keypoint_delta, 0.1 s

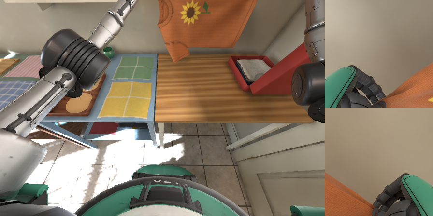R 379 111 653, 13 82 55, 8 -57 82, 0, tips 16 47 122, 18 61 126, 3 56 125, -12 51 122, -28 53 109. L 19 112 650, 0 82 57, -1 57 -82, 0, tips 16 -46 122, 20 -61 126, 4 -59 125, -12 -54 122, -28 -56 109. Base. Head 3 49. Camera 1266, -1 84 55, 100 1 0

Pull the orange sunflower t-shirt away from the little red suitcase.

R500501501500502497501497504t504525486i501478491m502491496r500500500l500500500 L500501501499500501499500501t504476486i500520492m500509496r500499500l500500500
